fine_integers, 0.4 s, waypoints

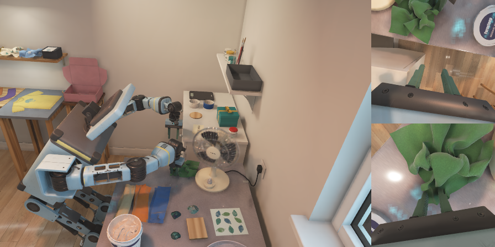R 584 104 14, 2 3 -100, 93 -37 0, 25. L 558 314 136, 0 -17 -99, -100 1 0, 43. Base. Camera 631 -1145 1129, 0 86 -52, 100 3 6
58421,10440,1381,-25907,-17478,-458,2529,55752,31360,13632,21255,-21365,1823,4254,0,0,0

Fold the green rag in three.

58431,10436,1081,-25897,-17483,-455,2088,55813,31359,13583,21254,-21363,1820,4254,-12,2,0
